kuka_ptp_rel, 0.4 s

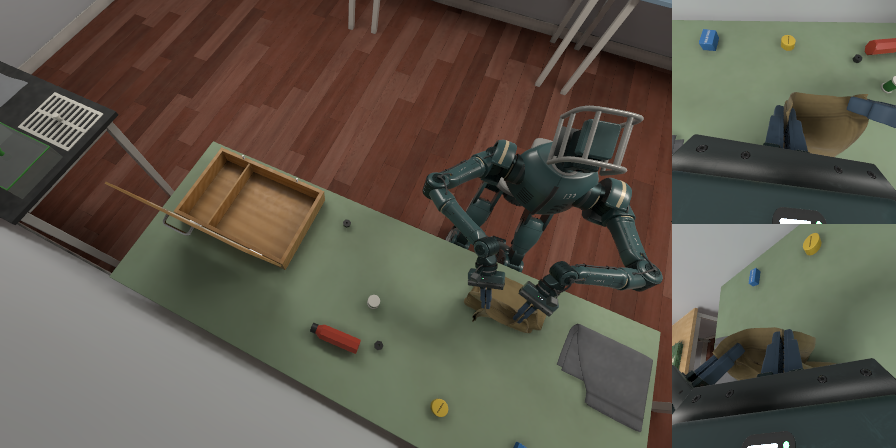R joints 102 38 -86 90 -101 54 61, 627 -88 1009, 66 42 -62, 14 -88 -45, 4. L joints 102 22 -84 86 63 -70 -131, 625 23 1009, 72 -20 -66, -32 -95 -6, 4. Torso joints 244. Base. Camera 1057 -434 2235, -36 -19 -91, -44 90 -1

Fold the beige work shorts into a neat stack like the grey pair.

R: PTP_REL {A1 -2.06, A2 -6.71, A3 1.30, A4 -14.96, A5 4.87, A6 -0.65, A7 -9.85}
R: GRIP(0.0)
L: PTP_REL {A1 -1.58, A2 -5.41, A3 0.73, A4 -14.92, A5 3.04, A6 3.77, A7 -9.42}
L: GRIP(0.0)
